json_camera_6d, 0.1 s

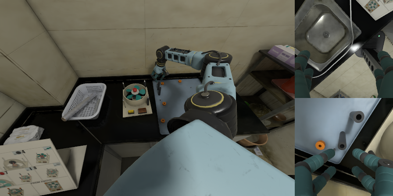R 81 -156 791, -7 54 84, -85 41 -34, 29, tips 18 -23 131, 19 22 131, -19 23 131, -19 -23 131. L -396 360 55, 0 63 78, 67 -58 46, 112, tips 19 66 131, 19 -66 131, -19 -66 131, -19 66 131. Base. Head -48 51. Camera 637, 0 -62 -78
{"right": {"position": [0.081, -0.156, 0.791], "rotation": [0.528, 0.733, -0.428, -0.846, 0.413, -0.336], "gripper": 0.029, "thumb": [0.018, -0.023, 0.131], "index": [0.019, 0.022, 0.131], "middle": [-0.019, 0.023, 0.131], "ring": [-0.019, -0.023, 0.131]}, "left": {"position": [-0.396, 0.360, 0.055], "rotation": [-0.743, -0.522, 0.419, 0.669, -0.581, 0.464], "gripper": 0.112, "thumb": [0.019, 0.066, 0.131], "index": [0.019, -0.066, 0.131], "middle": [-0.019, -0.066, 0.131], "ring": [-0.019, 0.066, 0.131]}, "base": [0.000, 0.000, 0.000], "head": [-0.837, 0.896]}

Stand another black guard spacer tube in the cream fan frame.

{"right": {"position": [0.082, -0.152, 0.796], "rotation": [0.530, 0.733, -0.427, -0.845, 0.417, -0.335], "gripper": 0.029, "thumb": [0.018, -0.023, 0.131], "index": [0.019, 0.023, 0.131], "middle": [-0.019, 0.022, 0.131], "ring": [-0.019, -0.022, 0.131]}, "left": {"position": [-0.396, 0.360, 0.055], "rotation": [-0.743, -0.522, 0.418, 0.669, -0.581, 0.464], "gripper": 0.112, "thumb": [0.019, 0.066, 0.131], "index": [0.019, -0.066, 0.131], "middle": [-0.019, -0.066, 0.131], "ring": [-0.019, 0.066, 0.131]}, "base": [0.000, 0.000, 0.000], "head": [-0.837, 0.896]}
